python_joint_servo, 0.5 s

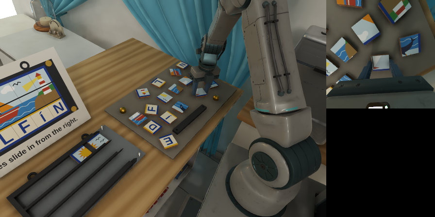R joints 34 36 -20 113 20 35 -25, 362 -357 24, 0 -1 -100, -66 -75 1, 49. Torso joints 474. Camera 189 395 626, 29 -66 -70, -87 -48 9
arm.servo_j([0.589, 0.620, -0.347, 1.966, 0.342, 0.609, -0.433])
arm.gripper.move(0.049)
torso.move(0.474)

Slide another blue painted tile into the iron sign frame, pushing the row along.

arm.servo_j([0.563, 0.577, -0.367, 1.964, 0.319, 0.655, -0.410])
arm.gripper.move(0.039)
